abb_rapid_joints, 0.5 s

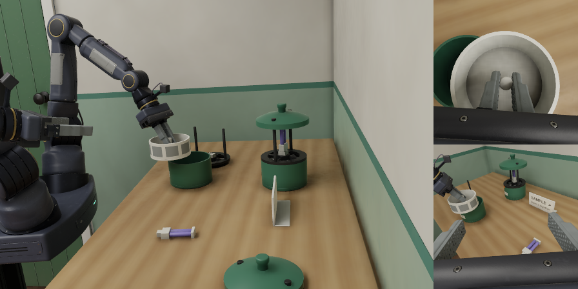R joints 37 -22 -24 119 54 89 65, 284 -323 316, 73 64 -24, 66 -75 -2, 110. L joints -48 11 -31 120 -6 26 165, 435 83 155, 43 -30 -85, -57 -82 0, 15. Torso joints 435. Camera 617 -1289 526, -3 96 -27, 100 0 -8
T_ROB_R: MoveAbsJ [36.8,-22.1,-24.1,119.5,54.2,89.0,65.0], vmax, fine, tool0;
T_ROB_R: g_MoveTo 110.0;
T_ROB_L: MoveAbsJ [-48.2,11.2,-31.0,120.4,-6.3,25.7,164.8], vmax, fine, tool0;
T_ROB_L: g_MoveTo 14.5;
Set_torso [434.6];

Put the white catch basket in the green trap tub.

T_ROB_L: MoveAbsJ [-43.1,12.4,-29.4,118.0,-2.5,26.3,158.2], vmax, fine, tool0;
T_ROB_L: g_MoveTo 0.0;
